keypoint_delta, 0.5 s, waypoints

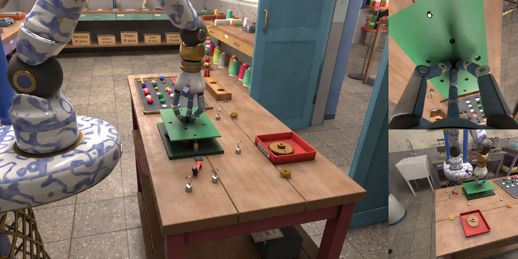R -12 376 860, -5 100 3, -80 -6 60, 11, tips 0 -12 145, 12 7 146, -12 7 146. Base. Camera 1300, 1 44 90, 100 -2 0

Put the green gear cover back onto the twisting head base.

R499516499512502493490500509t500524483i466483472m533481471 B500500500
